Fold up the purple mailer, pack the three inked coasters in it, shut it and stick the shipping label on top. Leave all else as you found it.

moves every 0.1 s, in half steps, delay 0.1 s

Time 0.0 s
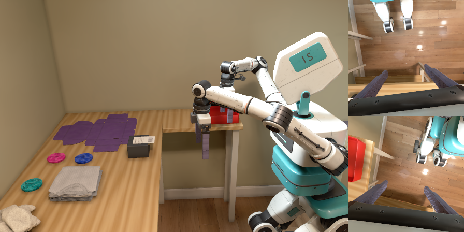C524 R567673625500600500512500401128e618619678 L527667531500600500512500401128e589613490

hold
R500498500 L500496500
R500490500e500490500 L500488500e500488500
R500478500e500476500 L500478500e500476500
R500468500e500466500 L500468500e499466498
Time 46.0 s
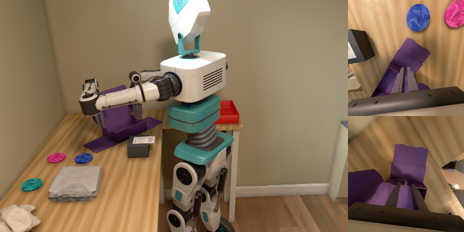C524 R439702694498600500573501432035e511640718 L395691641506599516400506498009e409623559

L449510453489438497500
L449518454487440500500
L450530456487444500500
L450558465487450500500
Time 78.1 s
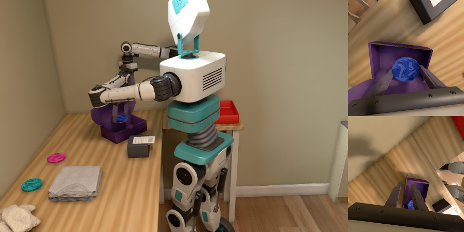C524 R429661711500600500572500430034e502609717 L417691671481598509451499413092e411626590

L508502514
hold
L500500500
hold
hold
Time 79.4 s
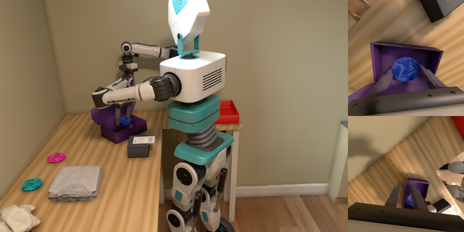C524 R429660711500600500572500431034e502609717 L419700674482598510451500413092e414631594

L502560499
L502534501
L502516499
L500508500500500500520
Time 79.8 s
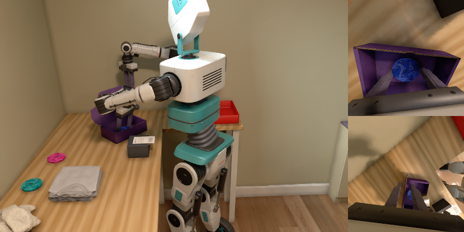C524 R429660711500600500572500431034e502609717 L419714674482598510451500413092e416637594

hold
L500502500
L500500500
hold
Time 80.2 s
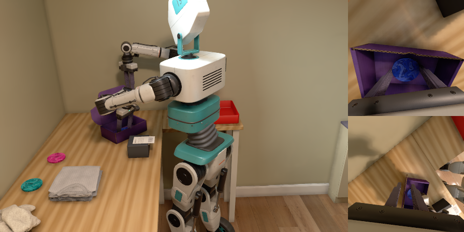C524 R429660711500600500572500431034e502609717 L419715674482598510451500413103e416638594

hold
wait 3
L500494500e498490499
L500486500
L500460500
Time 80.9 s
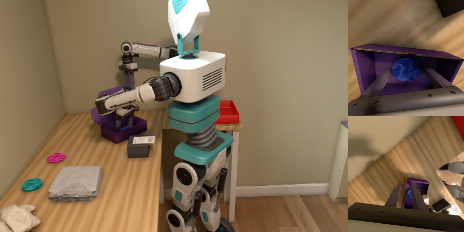C524 R429660711500600500572500431034e502609717 L419715674482598510451500413112e416637594

L498434499500500500516
L492410494
L482404482500502500500
L452430458502504501500e475456449
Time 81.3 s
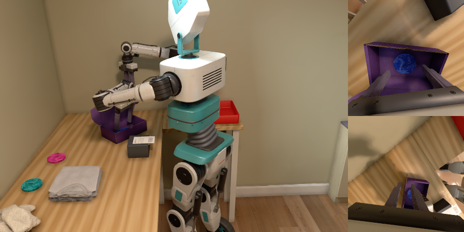C524 R429660711500600500572500431034e502609717 L418701673481598510451500413112e414631593

L424464433503506503500
L407486419504508505500
L404494415504510505500
L404498414504510505500
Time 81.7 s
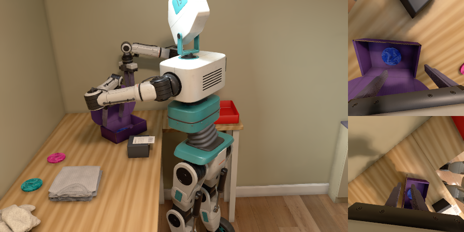C524 R429660711500600500572500431034e502609717 L404691660479597514447501415128e409625577

L404498415502508506500
L404500415502508506500e509488418
L404502415504508505500e514484419
L404502414504508505500
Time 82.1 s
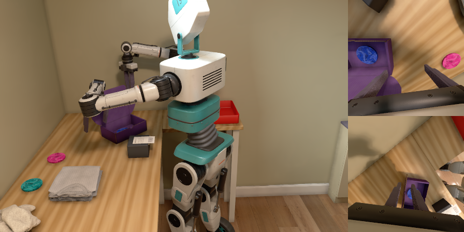C524 R429660711500600500572500431034e502609717 L383690642477596518441501419128e410623556

L404502414504508505500
L407510417504508505500
L407520419504508507500
L410534420504508507500
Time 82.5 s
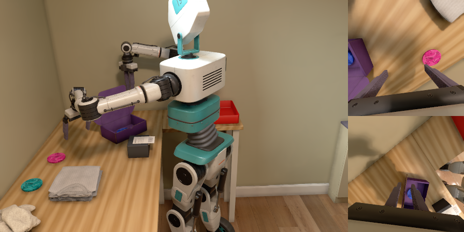C524 R429660711500600500572500431034e502609717 L362691623475594522436501423128e413621542

L413542423502508506500
L430540437502508506500e501504498
L450530456502506506500e499504502
L469516474
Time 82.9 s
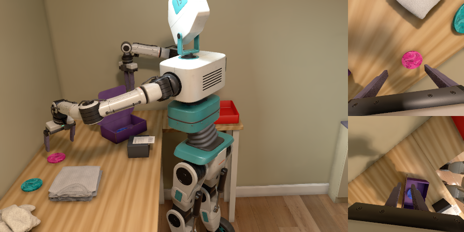C524 R429660711500600500572500431034e502609717 L344700607473593526431501427128e415623538

L487508491
L498502499
L500500500500500500500
hold
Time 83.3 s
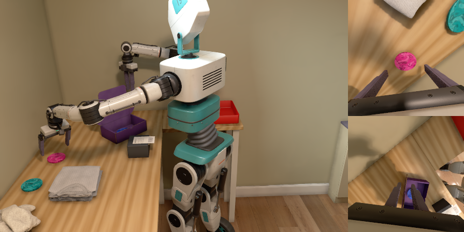C524 R429660711500600500572500431034e502609717 L339702603472592527430500428128e415624539

hold
hold
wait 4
L497540505
L493576510
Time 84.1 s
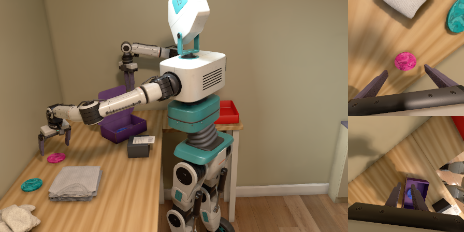C524 R429660711500600500572500431034e502609717 L339702603472592527430500428128e415624539

L492570509
L495538504
L498514501
L500506500
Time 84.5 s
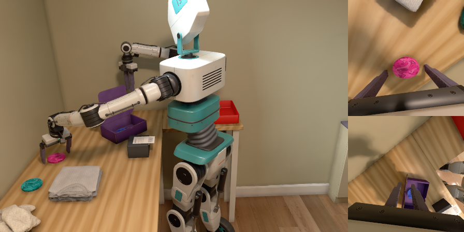C524 R429660711500600500572500431034e502609717 L338715605472592527430500428128e414630544

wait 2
L500500500500500500460
L500500500500500500460
L501500502500500500460
hold
